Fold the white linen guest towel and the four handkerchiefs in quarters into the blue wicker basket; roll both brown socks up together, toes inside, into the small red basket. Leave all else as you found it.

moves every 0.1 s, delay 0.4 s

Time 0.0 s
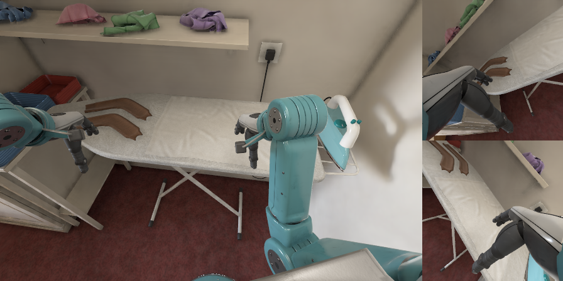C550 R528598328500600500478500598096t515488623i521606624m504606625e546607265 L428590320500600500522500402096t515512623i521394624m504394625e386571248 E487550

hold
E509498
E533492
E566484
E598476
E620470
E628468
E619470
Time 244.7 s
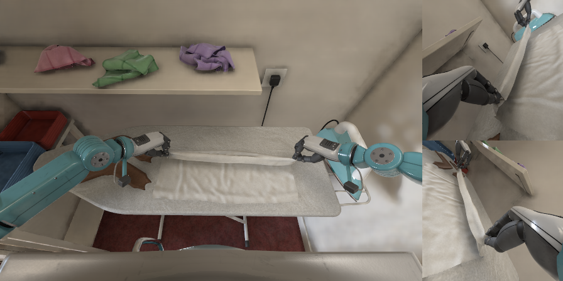C555 R576633328480596521435471570000t515539623i521549625m506540621e634554253 L465633332522596520431529434000t513458625i522453624m505447626e393587251 E500554

R499511481500498500500 L500512481500502500500
R499512483 L500511483500502500500
R500510486500499500500 L499510486
R500509489 L499508489500501500500
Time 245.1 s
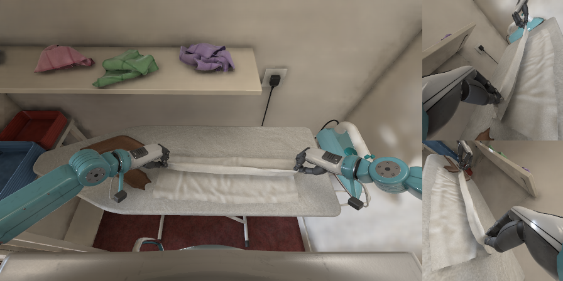C555 R575635319480596521433471568000t515539623i521549625m506540621e636555246 L465636323522596520429529436000t513458625i522453624m505447626e390586245 E500554

R500506493500499500500 L500505492
R500503496 L500503497
L500501500
hold
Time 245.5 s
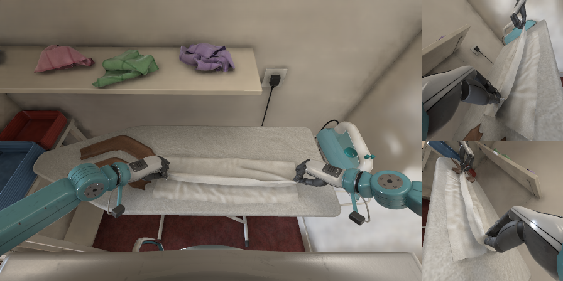C555 R575641311479596520431471567000t515539623i521549625m506540621e636558241 L465641315522596519427530438000t513458625i522453624m505447626e389586241 E500554

hold
hold
hold
R499498500 L499498500
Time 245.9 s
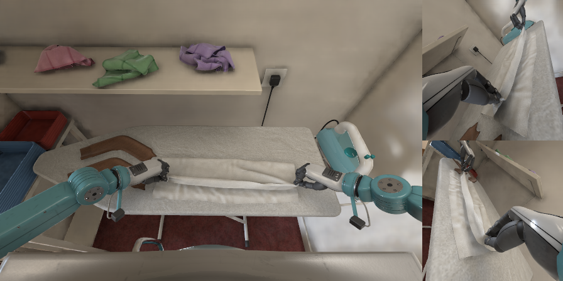C555 R575642310479596520431471566000t515539623i521549625m506540621e635560239 L465642313522596519427529438000t513458625i522453624m505447626e388586239 E500554

R499495500499501500500 L499496499499499500500
R498493499498501499500 L498494498498499501500
R498492498498502498500 L498493497498498502500
R498493496 L498494496498498502500
R498496494498502498500 L499497494498498502500
R498500490497503498500 L499500492498498502500
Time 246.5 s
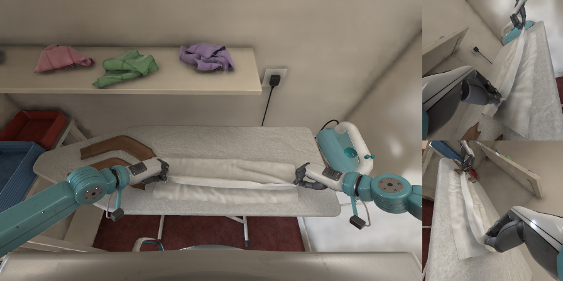C555 R575641310479596520431471567000t515539623i521549625m506540621e636558240 L465641313522596519427529438000t513458625i522453624m505447626e388585239 E500554

R500502489497503497500 L500502490498498503500
R500505489497502497500 L500504491498498503500
R500506492497501498500 L500505493498498502500
R500507496498501498500 L500506497498498502500
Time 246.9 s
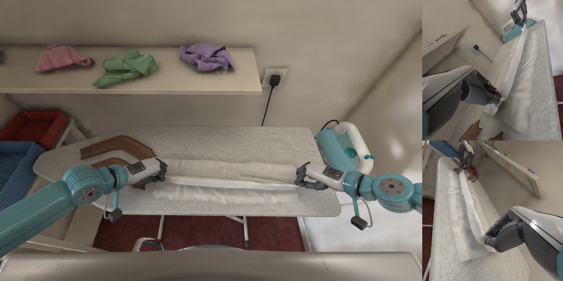C555 R574638308481597518432474569000t515539623i521549625m506540621e637551244 L464639311519597516428525435000t513458625i522453624m505447626e388585238 E500554

R500508499498502498500 L500508499498498502500
R499509500498502498500 L500509500498498502500
R499510501 L501510500
R500510501499501499500 L500511500499499501500
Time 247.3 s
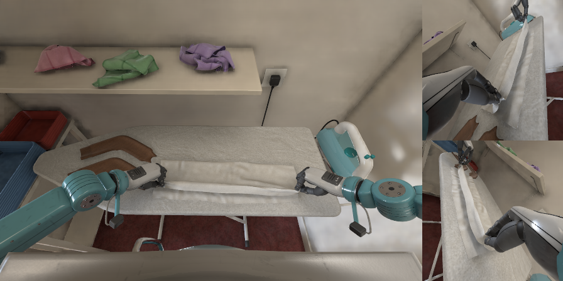C555 R574640304486598514434480572000t515539623i521549625m506540621e637548247 L463640308515598514430521432000t513458625i522453624m505447626e389587235 E500554

R500509501499501499500 L500510500499499501500
R500507501499501499500 L500508500499499501500
R500506501 L500506501
hold
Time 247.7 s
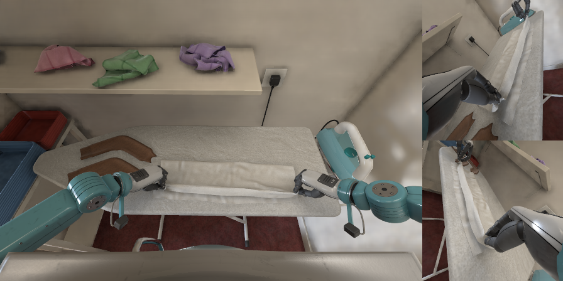C555 R574644304489599513435483574000t515539623i521549625m506540621e636549250 L464644307512599512431517430000t513458625i522453624m505447626e391589234 E500554

hold
hold
hold
R500501500 L500501499
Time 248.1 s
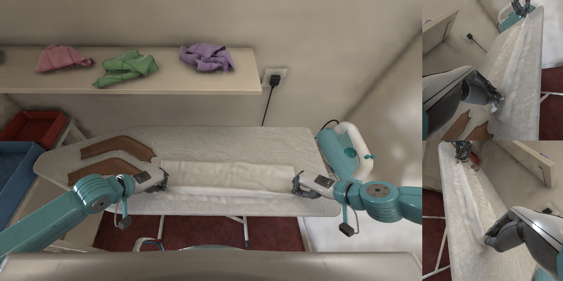C555 R574647304490599511436485575000t515539623i521549625m506540621e635551252 L463648307511599511431515429000t513458625i522453624m505447626e393591234 E500554

R500502500
R500503500 L500503499
R501503500 L499504499
R501504499 L499504499
R500505499 L500504499500499501500
R500506499 L500505499
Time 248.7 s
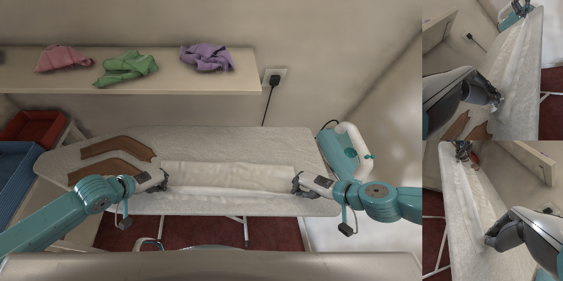C555 R574648304490599511436485575000t515539623i521549625m506540621e635552252 L463648307511599511431515429000t513458625i522453624m505447626e393591234 E500554

R501506500500501499500 L500505499
R501505499 L500505498
R500504499 L499504498
R500503499 L499503499
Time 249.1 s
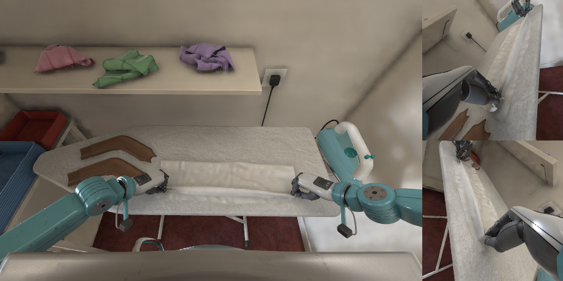C555 R574649304490599511436485575000t515539623i521549625m506540621e635553252 L463650307511599511431515429000t513458625i522453624m505447626e393591233 E500554

R501502500
R501501500 L500501500
L500501500
hold
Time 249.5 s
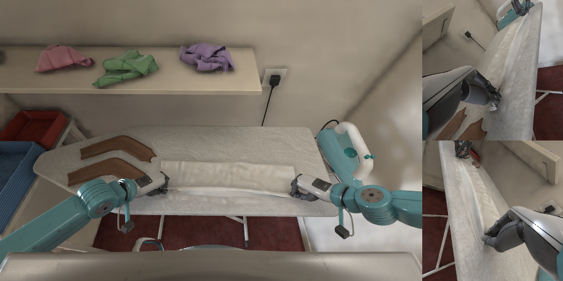C555 R574652304491599511436485576000t515539623i521549625m506540621e634554253 L463652306510599511432515428000t513458625i522453624m505447626e394592232 E500554

hold
Rt503526488i497478489 Lt506466485
Rt502518492i498487493m499504501 Lt505477490i498510495m500506496
Rt500501499i500504499m499515504 Lt503500498i500494500m499495499
Rt500488501i500516500m500522504 Lt503512499i500483501m499488499
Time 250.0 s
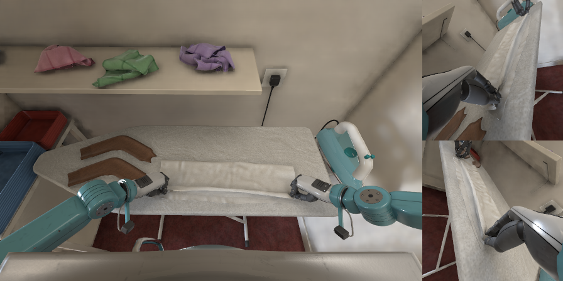C555 R574652303491599511436485576000t515539623i521549625m506540621e634555253 L463652306510599511432515428000t513458625i522453624m505447626e394592232 E500554

Rt499485502i499517500m500523505 Lt503517499i499481501m500487500
Rt500486502i499516500m499516502 Lt503519499i498481499m500488500
Rt500494501i499507500 Lt500510500i499491500m500495500
Rt500499500i500501500m499503500 Lt499503500i500497500
Lt499499501i500501501m500501501
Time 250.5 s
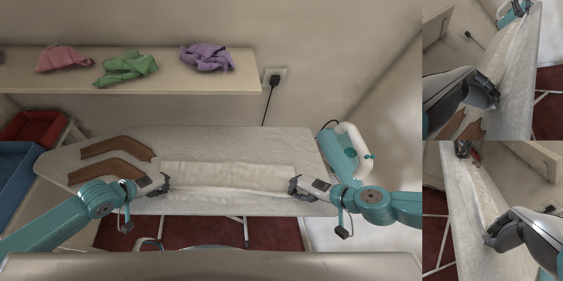C555 R574652304491599511437485576007t515535623i522558625m505556624e634555253 L463652306510599511432515428005t515462624i522444625m504439625e394592232 E500554

Ri500499500 Li500502500m500501500
Rt500501500 Lm500501500
Lt500496499i500502499m500501499
Lt501492498i500504499m500502499
Lt501494499
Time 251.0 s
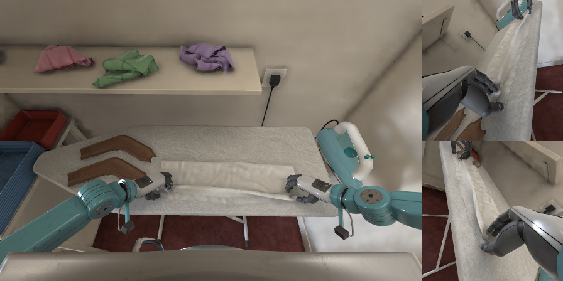C555 R574652304491599511436485576027t515526625i521568625m504567625e634555253 L463652306510599511432515428029t515475624i521431625m504431625e394592232 E500554

Lt500503501i500499501m500500501
Lm500499501
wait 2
R500497500 L500497500
R501493500501499501500 L499493500500501500500
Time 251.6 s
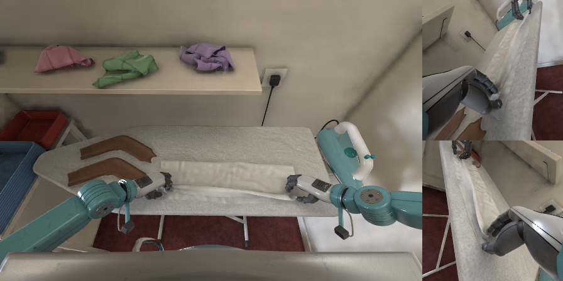C555 R574652304491599511436485576026t515526625i521568625m504567625e634555253 L463652306510599511432515428019t516469624i521435625m504434625e394592232 E500554

R501489500502499502500 L498489500500502500500
R501486499502500502500 L499485500500502500500
R502483500502500502500 L499482500500503500500
R502481500503500503500 L499480501499505500500
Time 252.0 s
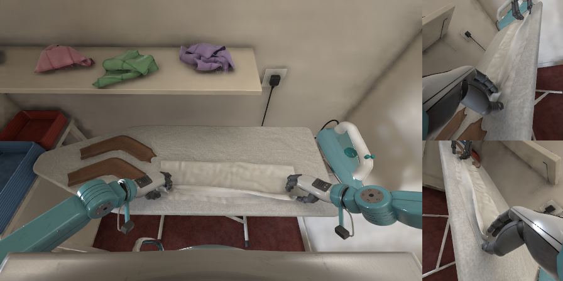C555 R574652304491599511436485576026t515526625i521568625m504567625e634554252 L463652306510599511432515428026t515474625i521433626m504433625e394592232 E500554

R502482500503500503500 L500480503498506502500
R501483499503500502500 L501479505498507503500
R501483500503500502500 L501479508498507503500
R501483500503500503500 L501481510497507503500
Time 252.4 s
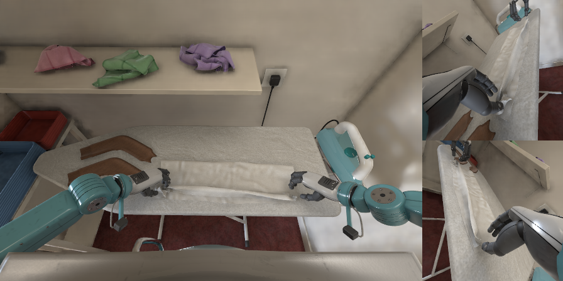C555 R575644304487598515436481575026t515526625i521568625m504567625e636551249 L462645306510599510429515431026t515474625i521433626m504433625e391589234 E500554

R501486499502500503500 L502483510497507502500
R501489499502499502500 L502485509498506502500
R500491500 L502489507499504502500
R500494500501500501500 L502492505499503501500
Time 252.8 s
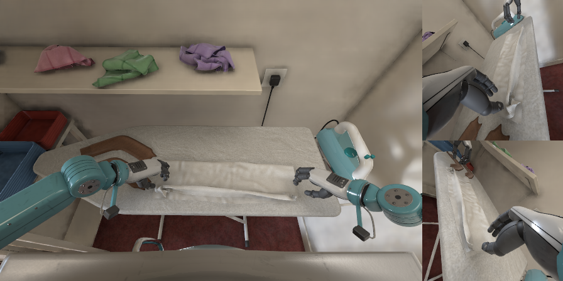C555 R575638304484597519437476574026t515526625i521568625m504567625e638547243 L462637308507599507423510438026t515474625i521433626m504433625e388585241 E500554

L501496503
hold
hold
L500502499501499499500
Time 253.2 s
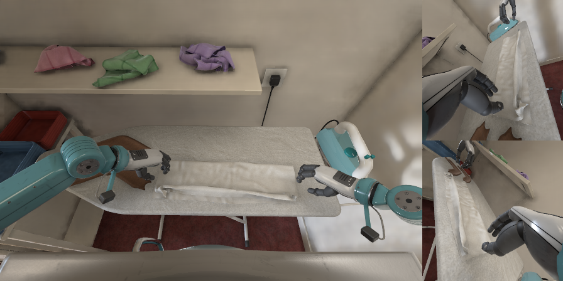C555 R576632303481596522437471572026t515526625i521568625m504567625e639545240 L463630312504600503417505445026t515474625i521433626m504433625e388583249 E500554

L501505498502499498500
L502509497503498496500
L502512497503498495500
L503514496504498494500
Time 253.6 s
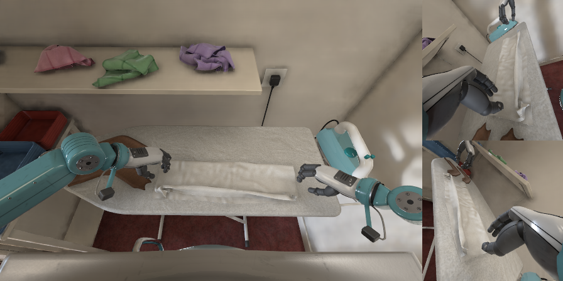C555 R576632303481596522438471573026t515526625i521568625m504567625e639544240 L464629312505600503416505445026t515474625i521433626m504433625e388583250 E500554

L503515495505497494500
L502517495505497494500
L502517495505497493500
L501517496505497493500
